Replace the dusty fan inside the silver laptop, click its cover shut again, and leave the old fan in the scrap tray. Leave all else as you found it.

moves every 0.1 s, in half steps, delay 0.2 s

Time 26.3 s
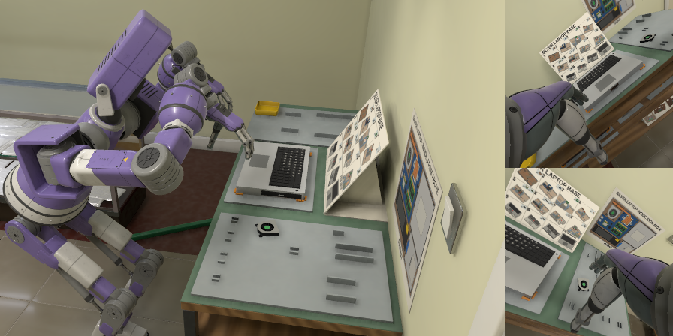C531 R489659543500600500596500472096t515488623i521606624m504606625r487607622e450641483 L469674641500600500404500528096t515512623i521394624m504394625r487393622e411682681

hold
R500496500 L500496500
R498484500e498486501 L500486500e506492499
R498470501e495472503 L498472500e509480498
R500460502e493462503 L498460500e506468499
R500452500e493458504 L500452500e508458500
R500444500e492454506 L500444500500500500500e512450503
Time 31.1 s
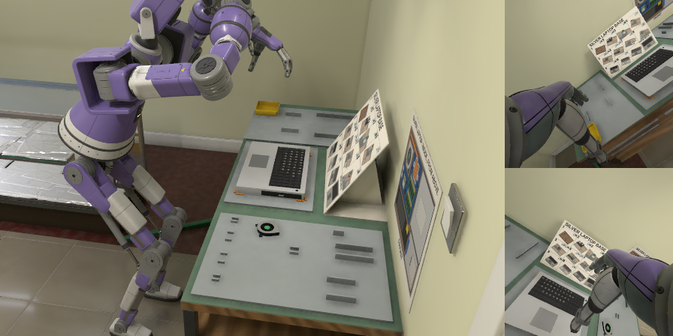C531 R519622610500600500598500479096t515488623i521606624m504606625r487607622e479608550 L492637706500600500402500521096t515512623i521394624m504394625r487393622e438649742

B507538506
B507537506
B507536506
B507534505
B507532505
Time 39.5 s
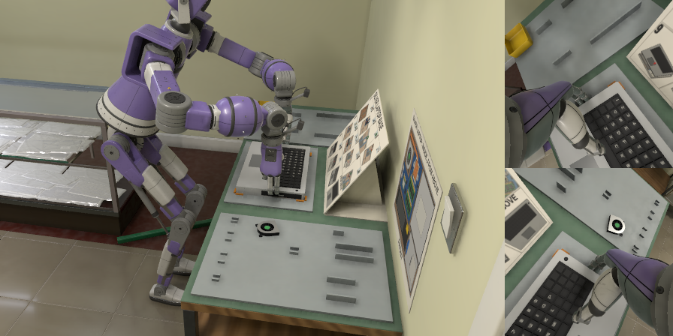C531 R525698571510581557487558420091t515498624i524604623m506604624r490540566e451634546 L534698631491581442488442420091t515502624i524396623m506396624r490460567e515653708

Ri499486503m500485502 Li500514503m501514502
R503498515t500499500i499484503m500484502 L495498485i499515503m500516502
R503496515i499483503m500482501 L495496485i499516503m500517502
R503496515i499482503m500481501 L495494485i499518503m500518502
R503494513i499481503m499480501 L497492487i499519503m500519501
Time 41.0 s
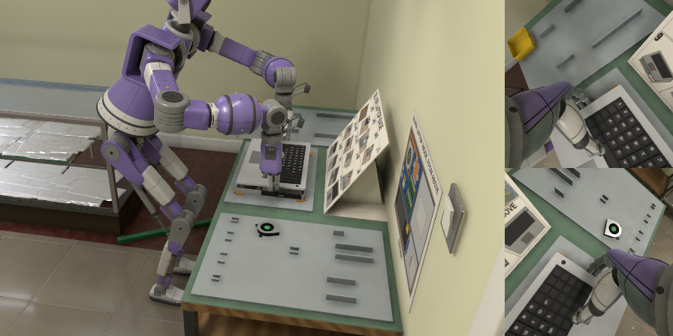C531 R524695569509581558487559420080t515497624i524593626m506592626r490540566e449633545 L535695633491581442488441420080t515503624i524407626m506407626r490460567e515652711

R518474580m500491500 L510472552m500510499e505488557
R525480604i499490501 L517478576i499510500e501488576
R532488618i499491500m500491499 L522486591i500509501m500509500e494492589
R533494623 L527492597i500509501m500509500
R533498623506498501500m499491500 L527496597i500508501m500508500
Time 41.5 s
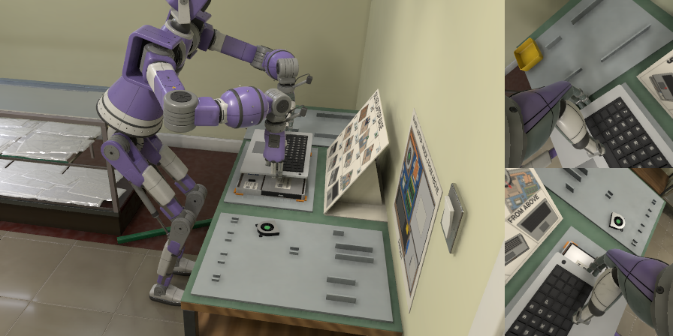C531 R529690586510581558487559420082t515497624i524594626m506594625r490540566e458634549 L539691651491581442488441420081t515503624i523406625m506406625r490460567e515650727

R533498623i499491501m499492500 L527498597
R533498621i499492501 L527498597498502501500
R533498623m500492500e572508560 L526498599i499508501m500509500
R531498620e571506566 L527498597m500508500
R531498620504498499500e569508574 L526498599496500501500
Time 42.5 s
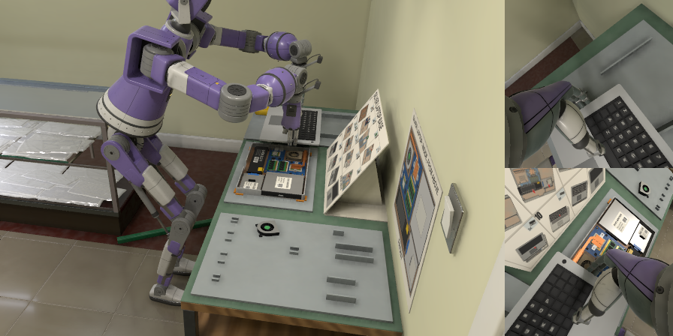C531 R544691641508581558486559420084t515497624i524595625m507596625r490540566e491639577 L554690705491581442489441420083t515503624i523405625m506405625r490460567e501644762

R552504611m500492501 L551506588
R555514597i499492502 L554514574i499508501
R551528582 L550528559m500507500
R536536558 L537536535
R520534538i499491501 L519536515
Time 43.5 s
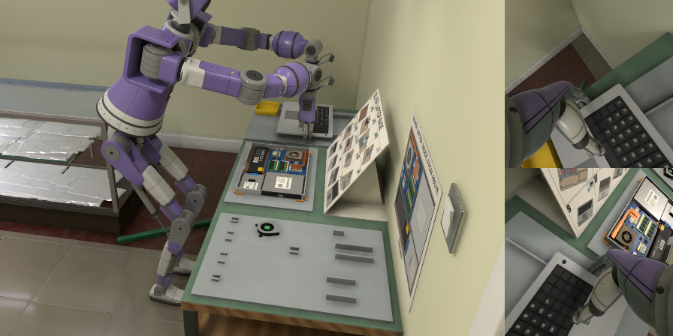C531 R561699671508581558487559420083t515497624i523595626m507596626r490540566e503641616 L571699735491581442489441420083t515503624i524404625m506404625r490460567e499642765

R499500506 L499500494
R497500495m499493500 L501500504
R496496489 L504494511
R499488487i500496500m500496500 L504486511m500505500
R498476491i500499500m500499500 L500474508m500501500
R499462496i500504500m500505500e505476489 L499462504i500497499m500495500
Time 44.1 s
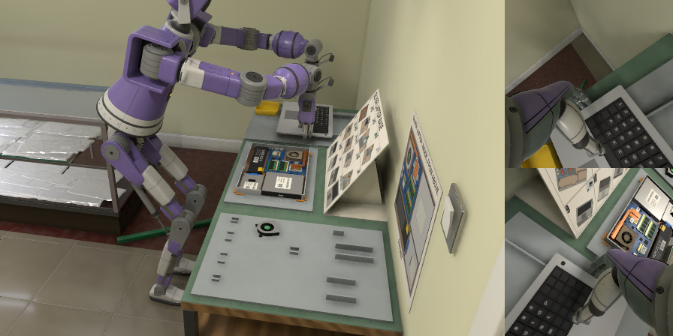C531 R560699670508580560487560421078t515497624i523590626m506590625r490540566e503641613 L571699737490580441488440421078t515503624i524409626m506410625r490460567e499642765

R496458483t500506500i500496500m500497500 L497460487500504500500t500493500i500500499m500506500
R488464448498498501500i500496500 L494468464502510500500i500501499m500505500
R477476414t500505500i500496500 L488478438504520501500t500493501i500504500
R472480393494496501500t500505500 L484482418506534499500t500493500i500505500m500502500
R467486385489494502500i500499500m500499500e469488404 L484486410509548496500t500495500i500501500m500502500r500500499
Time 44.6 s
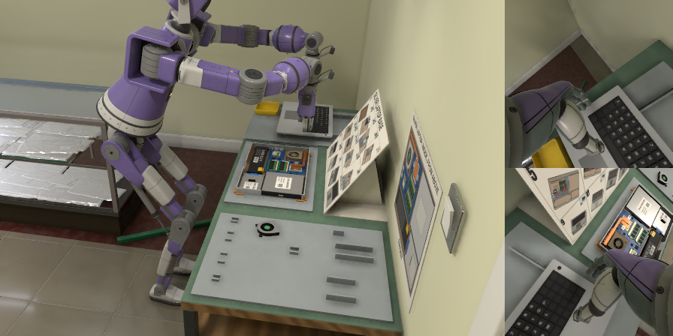C531 R558690662508580559488559421069t515503624i523586626m506587625r490540566e502637601 L570690733487580442484441421069t515497624i523411625m506414625r490460567e501639765

R468488384487492503500t500508500i500496500m500496500r500500498e467482412 L485490406512562494500t500489500i500504500m500506499r500500497
R468494384485492503500t500501500i500501500m500499500r500500501e463486420 L484492404512574493500t500499500i500501500m500501500r500500499
R468498384483490502500t499500500i500501500m500501500r500500501e458490424 L482494401512578491500i500502500m500499500r500500501
R466498381483490502500t500499500r500500501e455486428 L480496401511582488500
R468498384483492502500e452486433 L480498403508580485500
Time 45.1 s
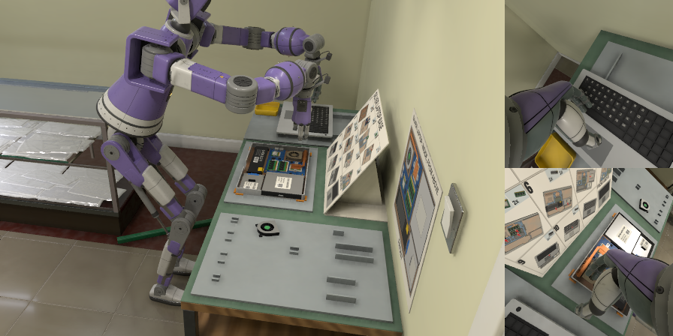C531 R550687631504586550492551414061t515508624i523585626m506584625r490540566e492634577 L565687709466587464441450436056t515488624i523416625m506418625r490460565e507639756

R468498384483492502500e449486437 L480500403506580485500
R466500383483490502500e446488440 L478500400504582484500
R466500381484490500500e443488444 L478500402502582484500
R467498385484492500500e442488449 L477498406498578483500
R468498384482492500500e439488453 L475500406495580485500
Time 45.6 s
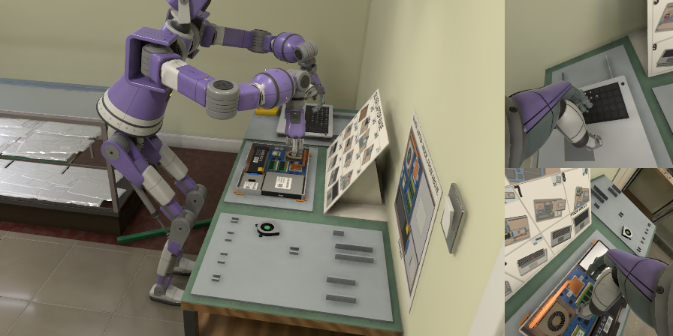C531 R541687602500592538498538408063t515508624i523586626m506586625r490540566e481631563 L560687686463593496408462487059t515490624i523416625m506416625r490460566e512640747

R468500384482492500500e438488457 L475498406493580486500
R467500385484492498500 L476500408491580486500
R466500381482490498500 L477504406489582487500e510504465
R466502383482490498500 L476508408486582489500
R466508383482492498500 L476514410485580492500
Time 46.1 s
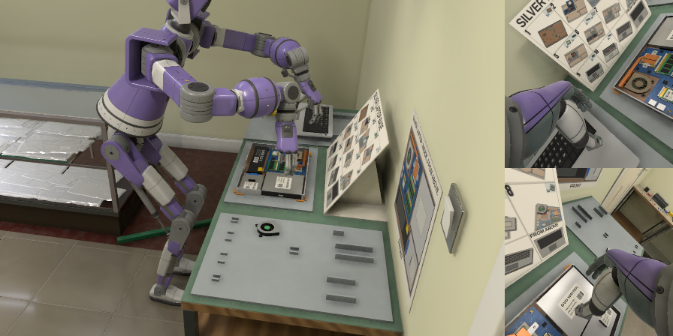C531 R532687567498598522507522403063t515508624i523586626m506586625r490540566e460628549 L553687659484598514425478562059t515490624i523416625m506416625r490460566e516641736

R467516385484492498500 L477524414485580494500
R469528388484492498500 L481530422482578496500
R469538396484492496500 L483536432484570498500
R474544410486494497500e463502491 L486536445486558499500
R480544429490496498500e481500495 L490534456490544500500
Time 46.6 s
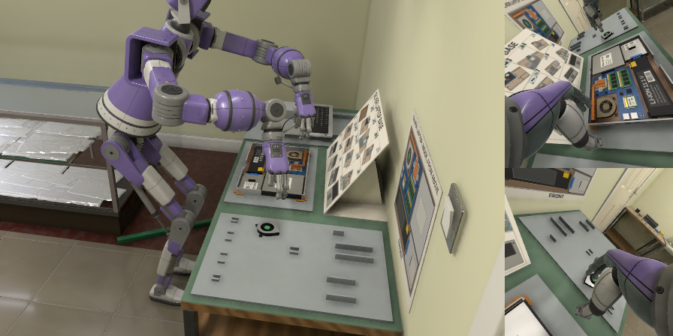C531 R523692535498600507516507401063t515508624i523586626m506586625r490540566e445628543 L548693636498600507486493599059t515490624i523416625m506416625r490460566e517647722

R484538447494498499500 L493530468494530501500
R489528467496498499500 L497522479496516499500
R495512485 L498510491498506500500
hold
hold
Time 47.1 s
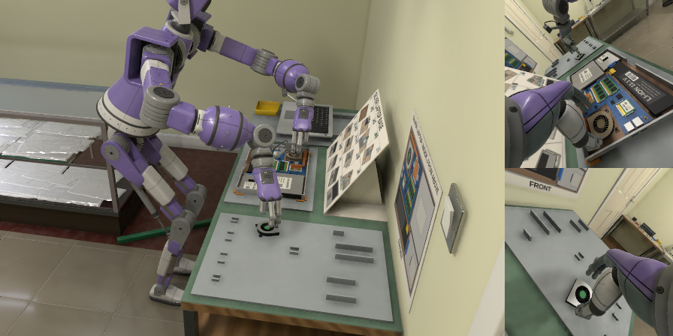C531 R519701520499600501519501402063t515508624i523586626m506586625r490540566e442629543 L546700627500600501516499599059t515490624i523416625m506416625r490460566e516651713

hold
R501512502500500498500 L500512500
R501522502 L500522500499498498500
R502528500 L500526500
R502526500 L501526502
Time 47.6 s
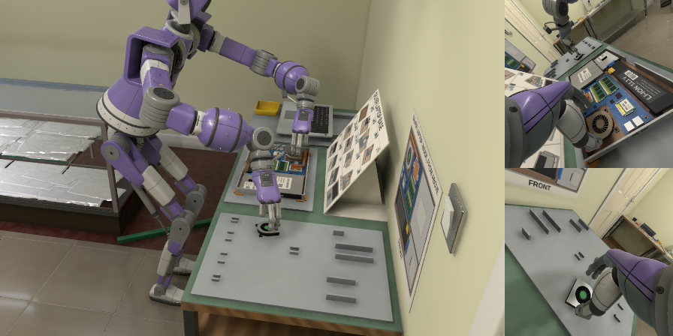C531 R519703520500600500519500402063t515508624i523586626m506586625r490540566e442630543 L546703626500600500516500599059t515490624i523416625m506416625r490460566e515653713

R500524502 L500524500
R500518500498502500500 L500520500
R500512500
R500504500500500500500 L500508502
Lt499500500
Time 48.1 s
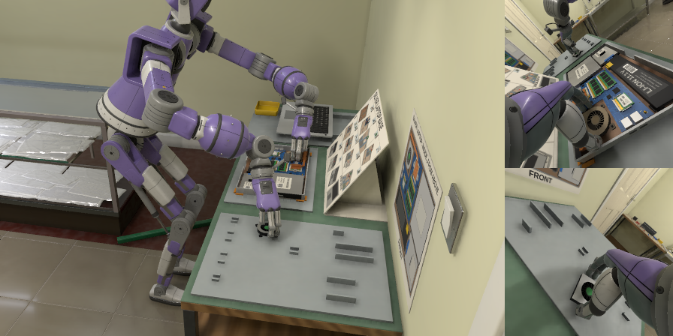C531 R519709520500600499518499402063t515508624i523586626m506586625r490540566e444632543 L546707626500600499515501599059t515490624i523416625m506416625r490460566e514655712

Rt500503500i500498500m500497500 Lt500497500i500503500m500503500
Rt500505500i500493500m500495500 Lt500495500i500505500m500505500
Rt500505500i500491500 Lt500499500m500505500
Rt500505500i500496500m500495500 Li500505500m500501500
Rt500499500i500502500m500495500 Li500505500m500499500
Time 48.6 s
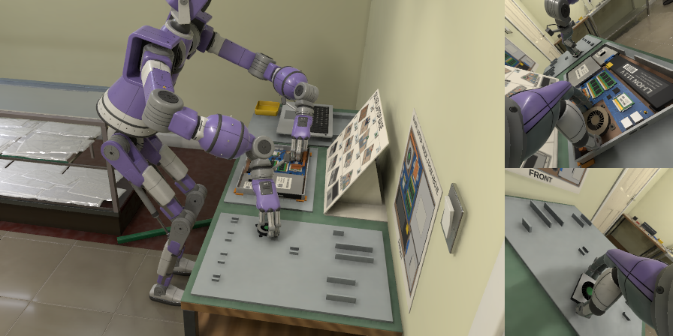C531 R519709520500600500519500402057t515511624i523582626m506582625r490540566e444632543 L546707626500600499515501599056t515489624i524417625m506419625r490460566e514655713

Rt500502500i500499500m501500500 Li500505500
Rt500508499i500495499m500498499r500500498 Lt500497500i500502500m500502500
Rt501515499i500492499m500496499r500500497 Lt500491500i500504500m500505499r500500498
Rt501516499m500493499r500500497 Lt501485499i500507500m500507499r500500497
Ri499492499m500492499r500500497 Lt501484499i499508500m500507499
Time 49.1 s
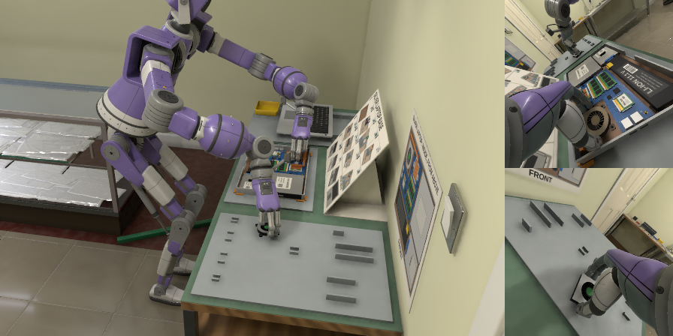C531 R519709520500600500519500402055t515511624i524580625m506581625r490540565e444632543 L546707626500600499515501599056t515490624i524417625m506419625r490460566e514655713

Rt501515498r500500497 L500506502i499509500m500508499r500500497
R500494500r500500497 L500498502m500509498r500500497
R500486500r500500497 L500490502t501485498
R500476500 L500478502i500506499r500500497e508482502
R500466500r500501497 L500466500
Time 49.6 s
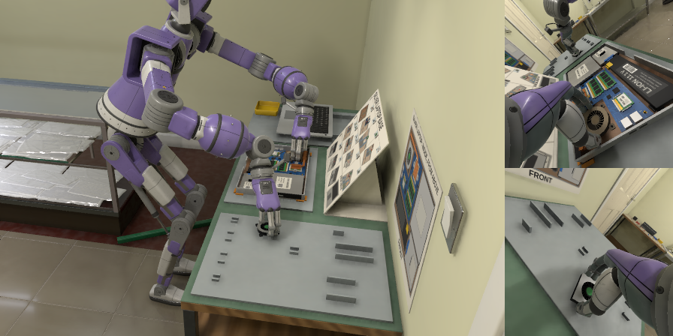C531 R519708520500600500519500402053t515512624i524580625m506580625r490540560e443631543 L546707626500600500515500599053t515488625i523420626m506420625r490460561e514655713

R500460500 L500460500
R500460500 L500460500r500499497
R500474500r500501499 L500472500
R500490500
Lm499508499r500499499
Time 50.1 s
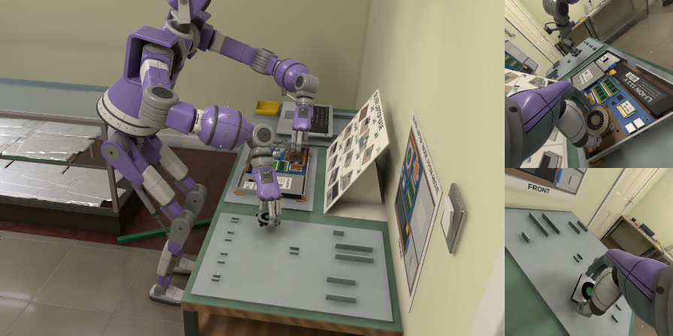C531 R519699520500600500519500402053t515512624i524580625m506580625r490542557e441629543 L546698626501600500515500599053t515488624i524420625m507420625r490459557e516650714

hold
R501500504 L499500504
R506496526 L495494523500494500500
R514494553500502500500 L490490551500484500500
R521494579500506500500 L484490578500470500500
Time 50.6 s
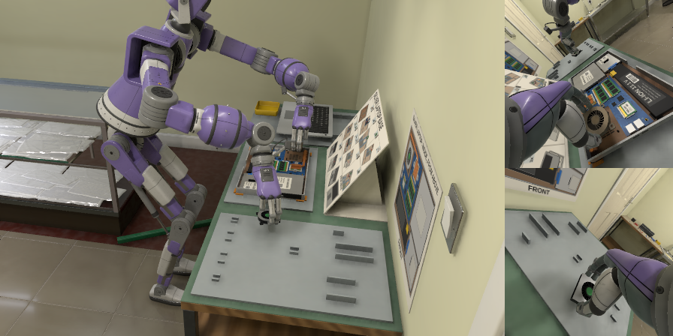C531 R519698521500600500518500402053t515512624i524580625m506580625r490542556e441629543 L545697627500600500515500599053t515488624i524420625m506420625r490458556e516650714

R525496596500508500500 L478494595500456502500
R527498605500508500500e556504515 L476498603500442502500
R526500607500510500500 L475500605500432500500e458494618
R527500605500512500500 L474500603500430502500
R529500605501512502500 L473498605500428502500
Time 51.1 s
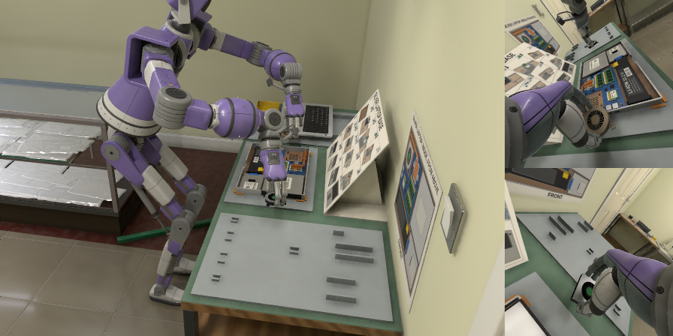C531 R525697547501600500512499401053t515512624i524580625m506580625r490542556e453630546 L540696653501600500470500595053t515488624i524420625m506420625r490458556e509651746

R529502605501510502500 L473502605501426502500
R527500605500510500500 L476500601500428500500
R526502607500512500500 L476500603500426500500
R527500605502512500500e575510559 L478500604501428502500
R527500605502510500500e574492562 L478502604501428502500
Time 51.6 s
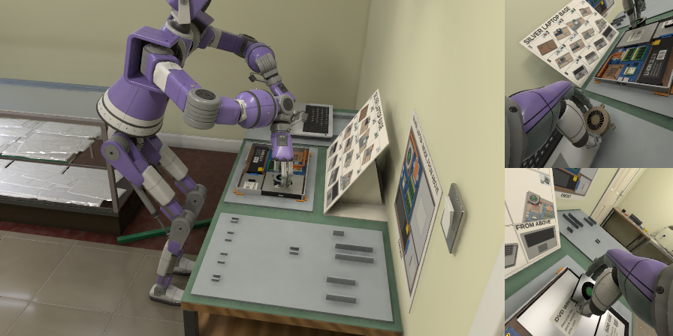C531 R533697575501600500501500400053t515512624i524580625m506580625r490542556e473635557 L533695681501600500417501556053t515488624i524420625m506420625r490458556e493650768

R527500605500510500500e574474569 L476502603501428502500
R527500605500510502500e574468579 L475502605502428500500
R527500603500510502500e568466586 L477502606502428500500
R527502603500510500500e559472590 L478502604501426502500
R527504603500512500500e550484594 L476504601501428502500
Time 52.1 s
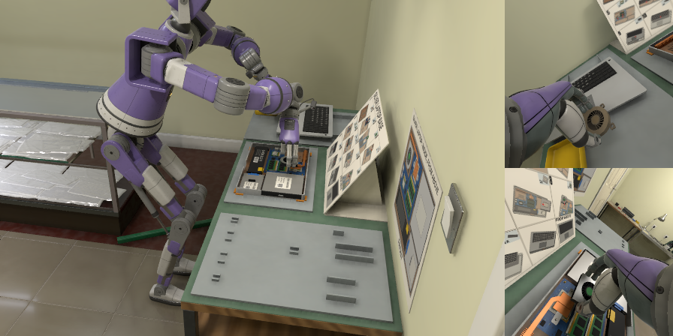C531 R540697603500600500491500400053t515512624i524580625m506580625r490542556e492630577 L527695709501600500400501493053t515488624i524420625m506420625r490458556e480644780

R523512587502510500500e538504585 L479508590501438502500
R520522574502508500500e524518571 L484512578501446502500
R513528548e515522551 L489516555501462502500
R507526530500502498500 L491514537502478500500t499485498r500499500
R503514513500502498500 L494508517500490500500
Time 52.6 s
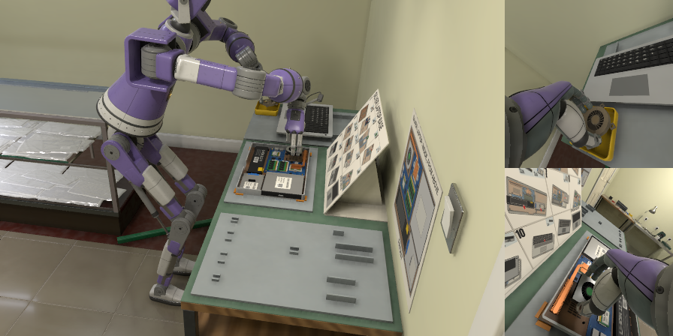C531 R545702625499600500483500401053t515512624i524580625m506580625r490542556e502631598 L522698731500600500417500444053t515488624i524420625m506420625r490458556e472638786

L499502506
hold
L500502500502500500500
R500500500
hold
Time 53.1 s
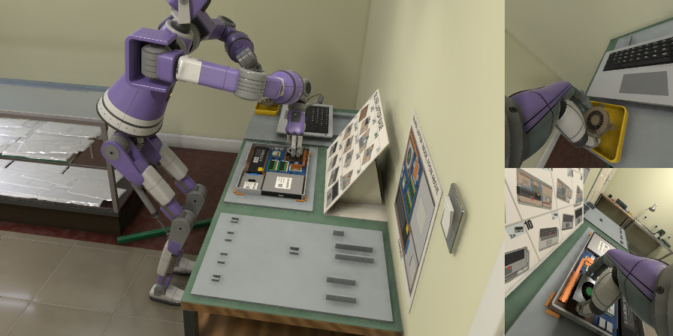C531 R546704627500600500482500402053t515512624i524580625m506580625r490542556e502632600 L521699733500600500420500440053t514487624i524420625m506420625r490457556e471637786

Lt501485498m500509498
R500506500 L500512500
R500512502 L500524500
R500516502500500502500 L500530500498502500500
R500516500 L502530500
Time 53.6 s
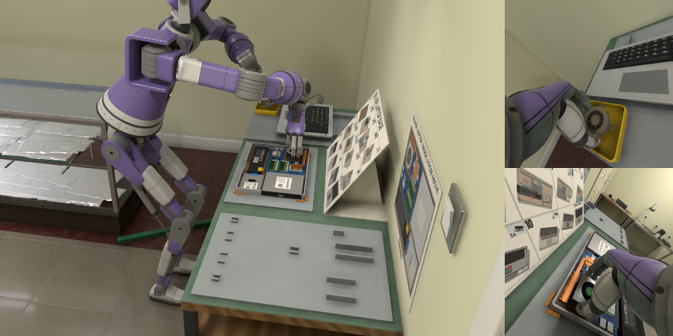C531 R546705627500600500482500402053t515512624i524580625m506580625r490542556e502633601 L521701733500600500420500440053t514488624i524420625m506420625r490457556e471639786

R500512500t502516498r500501499 L500526500
R500508500t502512499i500494500m499494499 L498520500t501489499i499505500m500507499
R500506500t500504500i500498500m500498500r499500500 L500512500t500496500i500502500m500502500
Rt500499500i500501500m500501500r500499501 Lt500501500i500499500m500499500
R500500500t500499500 Lt500501500i500498500
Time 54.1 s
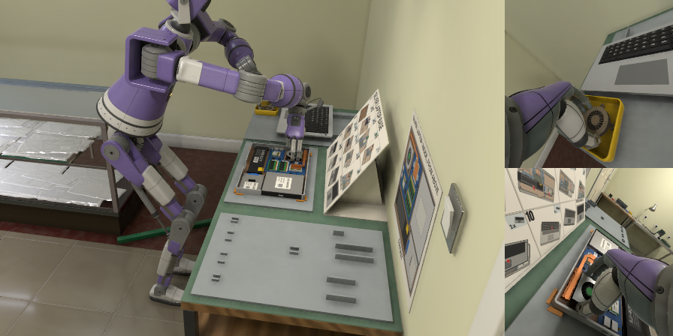C531 R546708627499600500482500402054t516512624i524580626m506580625r490543556e502635602 L521707733500600500420500441053t514488624i523420625m506420625r490457556e471641785

Lt500501500i500498500m500498500
hold
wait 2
R500494502t499499500 L500494500m500499500
R500486502t499497500i500502500m500501500 L500486500t500501500i500499500m500498500
R500474500m500502500 L500474500r500500501
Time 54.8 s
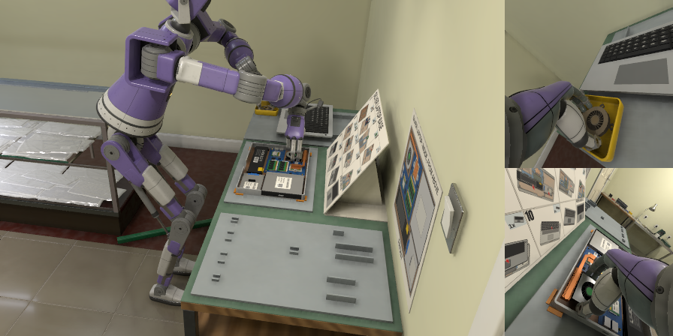C531 R546708627499600500482500402056t516511624i524582625m506582625r490542556e502635601 L521707733500600500419500441057t514490624i524418625m506418625r490457556e471641785

R501462502t500495500i500503500m500503500 L504462501t500502500i500497500m500497500r500502505
R506452512502500500500t500492500i500508500m500508500r500499503 L516452502t501507500i500492500m500492500r500501505
R509448525t500489500i500512500m500512500r500499505 L534446504500496502500t501511500i500488500m500488500r500501505
R513450540509500498500r500498506e506470518 L554450506494488509500i500490500r500501505
R519456552517498496500r500499506e506472518 L568456508489478514500
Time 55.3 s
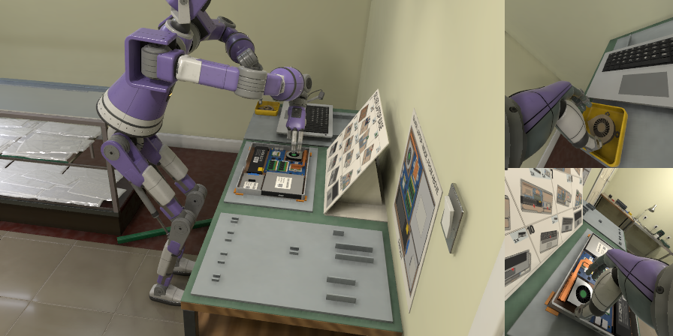C531 R546698629499600501482501402069t515504625i524588626m506588625r490541558e503631601 L524698733500600500420500440068t514495624i524412626m506411626r490458561e471638786

R522468556526498496500t500499500 L576470510483468519500r500501503e547510476
R524480563532498495500r500500503 L584480511477462521500
R526490566534498494500 L586490512475460521500
R525498568534498494500 L583498513473458520500
R524504565534498494500 L581504513472458516500
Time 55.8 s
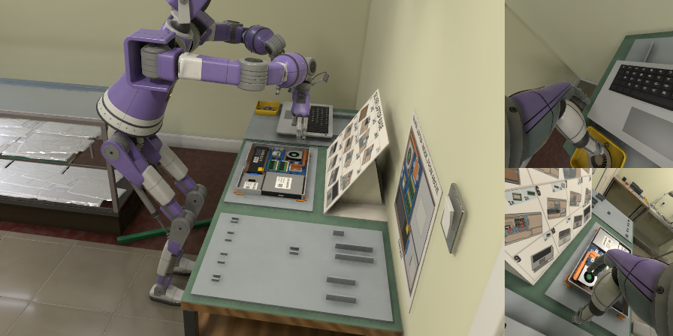C531 R552689644503598522484522404083t515497624i524595625m506596625r490540566e504626605 L543689735486598482440478423083t515502624i524404626m506404625r490460566e481639781

R524506563534500494500 L581506515470458514500
R521512558534500494500 L575512513469458511500
R520518554532498495500 L569518512471460508500
R515522542526498496500e499518506 L553522510479470503500
R511520531517500496500 L539520509485480501500
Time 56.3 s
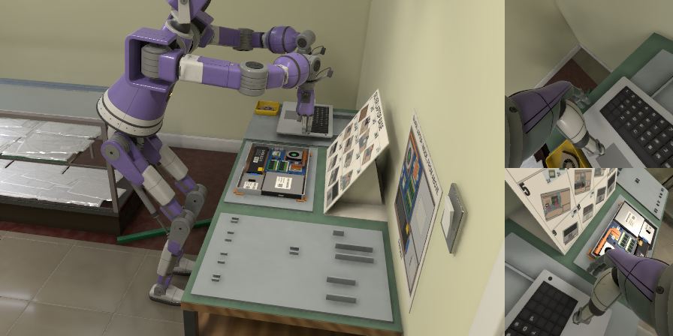C531 R559691664508584553487553417083t515497624i524595625m506596625r490540566e504632609 L565691737486584447480446418083t515502624i524404626m506404625r490460566e496645767

R505512515509500498500 L521512507494488501500
hold
hold
R500500500
R500502500 L500504500
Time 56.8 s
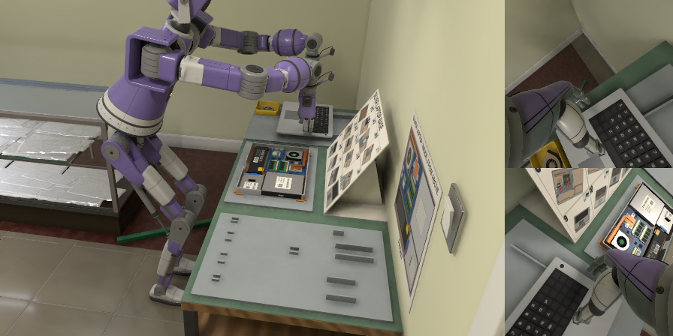C531 R560694668509580560488560421083t515497624i524595625m506596625r490540566e504634610 L571693738491580440489440421083t515502624i524404626m506404625r490460566e499646764

R499512504 L500516500500500498500
R499522506 L499526498
R500526510 L497526493
R501522513 L499520487
R503512513 L497512487
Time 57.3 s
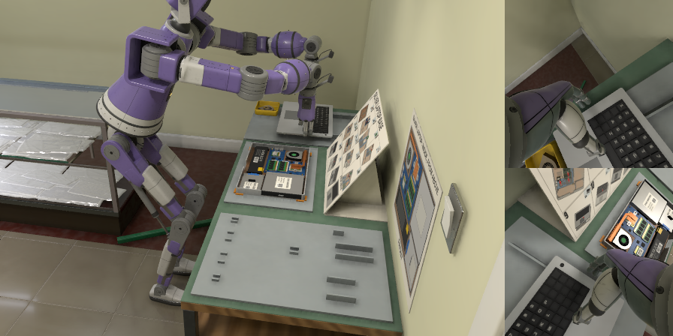C531 R560698669509580560488560421083t515497624i524595625m506596625r490540566e504636611 L571698737492580441488440421083t515502624i524404626m506404625r490460566e498648764

R503502513 L497506487
R501500513500502498500 L499500487
R501498513 L499500487m500501500e502496500
L498500489498502500500i500502500
R500496508 L500496492i500504500m500504500
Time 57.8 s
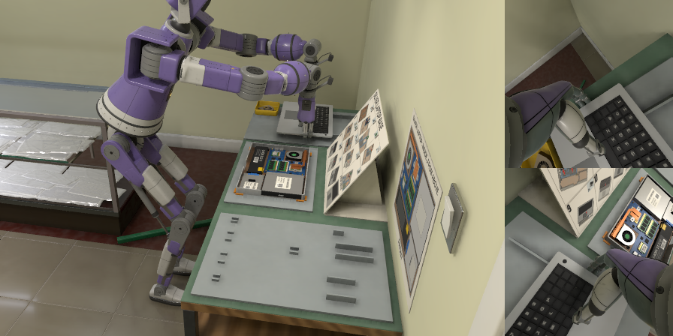C531 R561699672510580559488560421086t515497624i524598625m506599625r490540566e504637615 L570699735492581441488441420086t515502624i524401625m506401625r490460566e498648763

R501492506i500496501m500496501 L499492494i500505501m500505501
R501486506i499495501m500495501 L499488494i500506501m500506500
R499478504i499494501m500493501 L501480496i500507502m500507501
R499470504i499493501 L501472496i499508502m500508501
R499466506i500492501m500492500 L499466496i499508502m500508501
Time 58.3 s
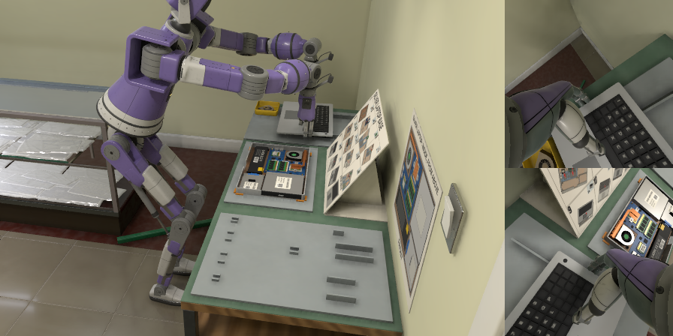C531 R561696672510580559488560421087t515497624i524599625m506600625r490540566e504636614 L570697735492580441488441421086t515502624i524401625m507400625r490460566e498647764

R499466506m500492500 L499464496i499508501m499508500
R499476506i500493501m500491500 L499476494m499508500
R501488506i500493501 Li500508501
R500496508502498500500 Lm500507500
Ri499493502m500492500 Lm500508500
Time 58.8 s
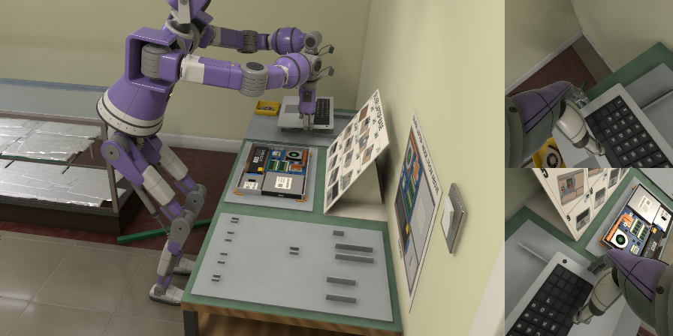C531 R561690672510580559488560421085t515497624i524597625m506598625r490540566e504633613 L570691735492581441488441420084t515502624i523403625m506403625r490460566e498645765

Ri499492502m500491500
R495498505 L499496487
R482496488e497496469 L485496470
R467496464e492496437 L469496448i500508501
R455494440504500501500i500492501m500491501e484500412 L454494424498502501500m500508500
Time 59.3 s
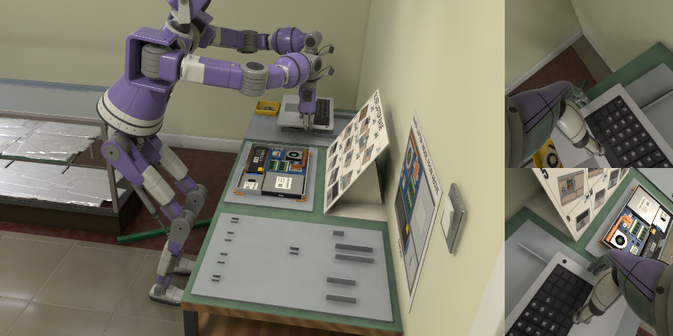C531 R560690670509581558488559420084t515497624i524597626m506597625r490540566e504632611 L569690734492581441488441420084t515502624i524403625m506404625r490460566e498645765

R448494424503500503500e474502399 L448494406497502503500
R450494416503500503500e468502402 L454496399497502503500
R457496414503500505500e460504406 L459498396497502503500m500508500
R464498409505500505500e457500414 L464498391497502503500e529502466
R467500406m500492500e454498417 L469500388497502505500i499508501e536490461
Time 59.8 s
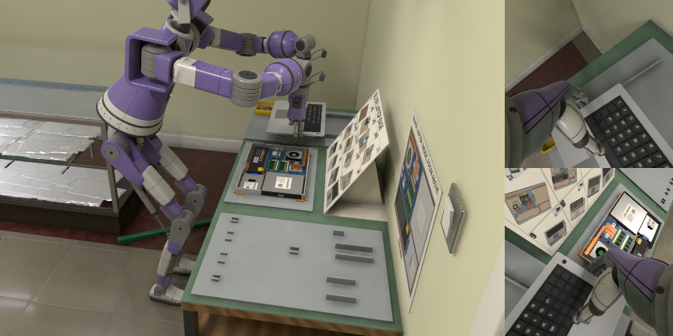C531 R548689648509581558486559420084t515497624i524596626m506596626r490540566e497632586 L558689712491581442488441420083t515502624i524404625m506404625r490460566e499649762

R469498406503500503500i499492500e450496425 L471498388e537490455
R471500407503500503500e447498430 L471500388497504503500e536500445
R471498407503500503500e443496435 L471498388497504503500e538494441
R469500404i499493501e441496437 L469500386e535496436
R471500407e439494445 L469498388m500508501e531506431
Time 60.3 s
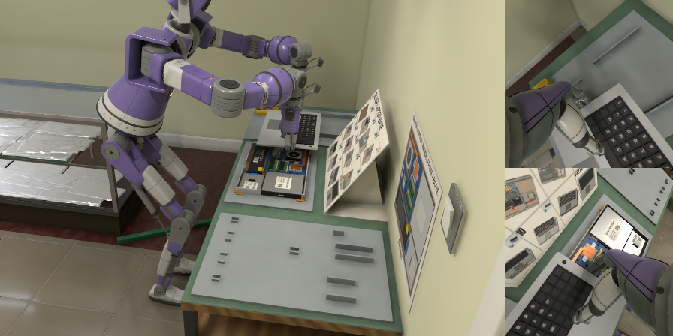C531 R540689624507580559484559421083t515497624i524595625m507596626r490540566e486632569 L551690688488581443489442420083t515502624i524404625m506404625r490460566e506648754

R471498407504498501500 L469498388e526512424
R471498407i500493501 L468498390e525508420
R470500409m500492499 L468500390
R469500406 L467500387i500508501
R470502409 L468500390
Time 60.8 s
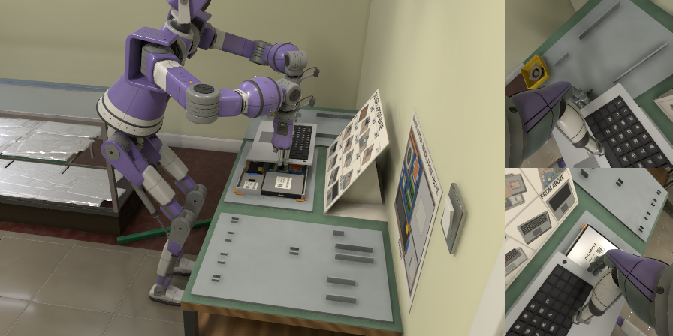C531 R531690595506580559483559421084t515497624i524596625m507596625r490540566e466630552 L542690658487581443489442420083t515502624i524404625m506403626r490460566e515649731

R475508416i499493501m499492500 L473506397496500501500m500509500
R479516423 L475516406e505496425
R486522447 L482522430e506486450
R491522469m500492501 L489520452
R496514489 L492512471
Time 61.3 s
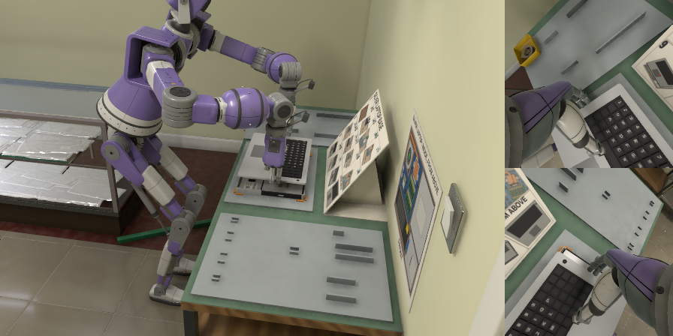C531 R525693572506580559483560421084t515497624i523596625m506596625r490540566e453630546 L536693635486581443490442419083t515502624i524404625m506404626r490460566e517649712

Lm500509499
Ri500493502 Li499508501
hold
Lm500508500
Ri500492501
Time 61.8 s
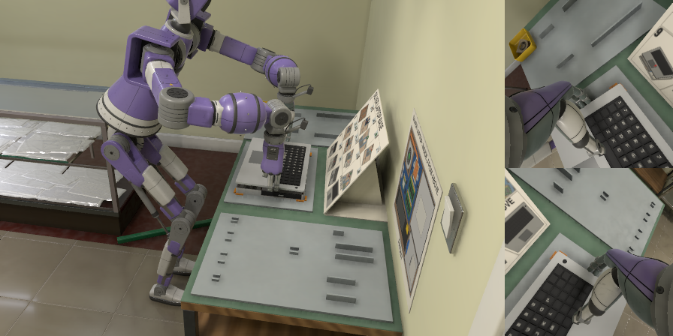C531 R524695569506580559483559421084t515497624i524597626m506596625r490540566e452630546 L535695633487581443490441420082t515502624i524405625m507405625r490460566e516649710

R502500511502500499500 L497500493497500497500m500507500
R502504511500498490500 L494504492494500490500
R500510510501496486500m501492500 L489508493493498488500m500507501
R500510510 L489510493
R502508511503498497500i500492500 L496508493497500497500
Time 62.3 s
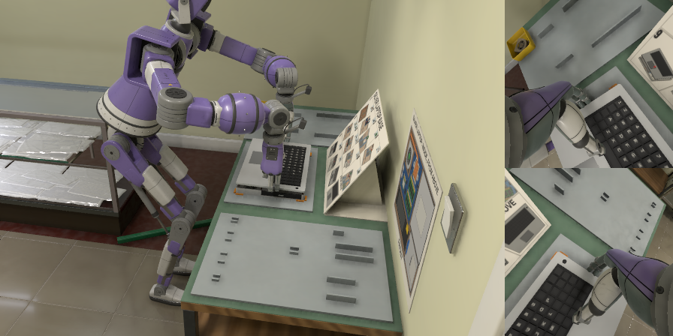C531 R525696569509581558486559420084t515497624i524596626m506596625r490540566e451630545 L535696633490581442487441420083t515502624i524404625m507405625r490460566e516649711

R502506511m500492500 L500506492
R502504511 L498504491i500507501
R502502511m499492500
Ri499493501
Lm499507500
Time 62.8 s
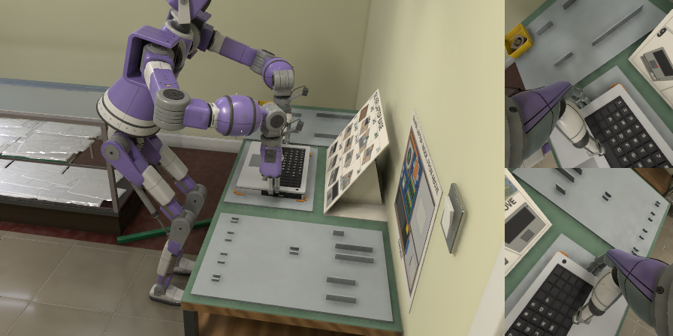C531 R524697569510581558488559420083t515497624i524595625m507596625r490540566e449631545 L534698633493581441487441420083t515502624i524404625m507404625r490460566e516651712

hold
R502500509m500493500 L499498494
R500500500 L500498502
R499498494 L500496508m500506500
R497492493 L502492509
R497486497i500497501m500497500 L499486504i500503500m500502500
R489482504i500499501m500500501 L491482496500500502500i500501500m500499500
